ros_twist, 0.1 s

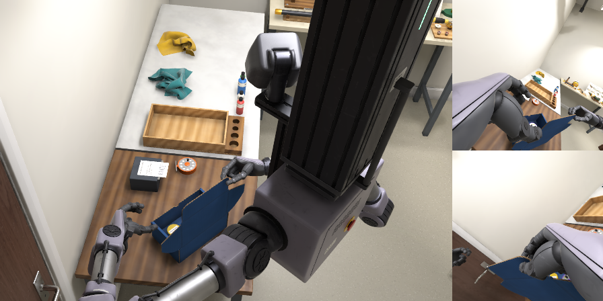R 354 -115 307, 6 98 -19, 100 -6 0, 5, tips 15 36 125, 21 56 126, 5 56 125, -11 40 66, -27 37 59. L 379 217 412, -16 -85 -50, -98 19 0, 61, tips 15 -8 124, 24 -85 126, 5 -84 125, -11 -40 66, -27 -37 60. Base. Camera -256 712 1562, 41 -54 -73, -76 -65 6

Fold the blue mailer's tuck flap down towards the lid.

right_twist: {linear: {x: 0.000, y: 0.000, z: 0.000}, angular: {x: 0.00, y: 0.00, z: 0.00}}
right_gripper: {position: 0.000}
right_thumb: {thumb_x: 0.000, thumb_y: 0.016, thumb_z: 0.000}
right_index: {index_x: -0.002, index_y: -0.015, index_z: 0.001}
right_middle: {middle_x: 0.000, middle_y: -0.015, middle_z: 0.001}
right_ring: {ring_x: 0.000, ring_y: 0.000, ring_z: 0.000}
right_little: {little_x: 0.000, little_y: 0.000, little_z: 0.000}
left_twist: {linear: {x: 0.000, y: 0.000, z: 0.000}, angular: {x: 0.00, y: 0.00, z: 0.00}}
left_gripper: {position: 0.062}
left_thumb: {thumb_x: 0.000, thumb_y: 0.000, thumb_z: 0.000}
left_index: {index_x: 0.000, index_y: 0.000, index_z: 0.000}
left_middle: {middle_x: 0.000, middle_y: 0.000, middle_z: 0.000}
left_ring: {ring_x: 0.000, ring_y: 0.000, ring_z: 0.000}
left_little: {little_x: 0.000, little_y: 0.000, little_z: 0.000}
cmd_vel: {linear: {x: 0.000, y: 0.000}, angular: {z: 0.00}}
